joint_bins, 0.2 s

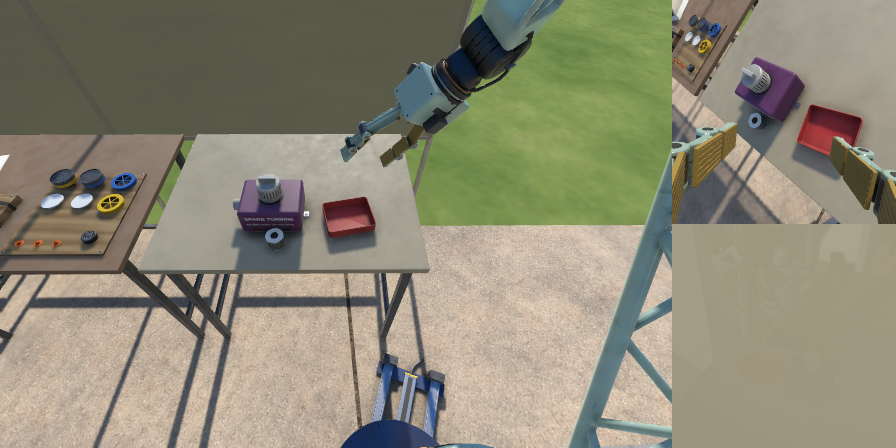R joints -15 31 116 55 44 109, 644 361 328, -8 57 -82, 64 -60 -48, 125. Torso joints 230. Base. Camera 51 235 832, 57 20 -79, 34 -94 0

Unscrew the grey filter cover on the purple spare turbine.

107 137 103 91 135 168 173 128 128 128 128
